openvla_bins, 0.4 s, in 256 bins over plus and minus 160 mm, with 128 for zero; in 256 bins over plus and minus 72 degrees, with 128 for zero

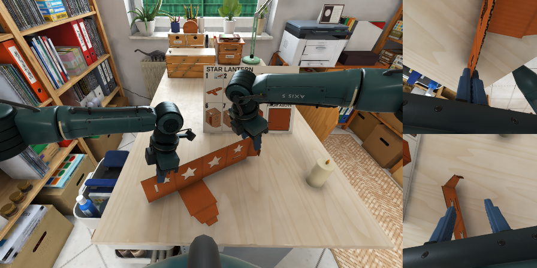R 155 20 560, 30 61 73, 46 58 -67, 50. L -122 130 532, -21 80 56, 45 59 -67, 1. Base. Camera 552, 0 -76 -66

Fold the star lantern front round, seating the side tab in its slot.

117 121 161 130 130 125 31 128 128 128 128 128 128 0 128 128 128
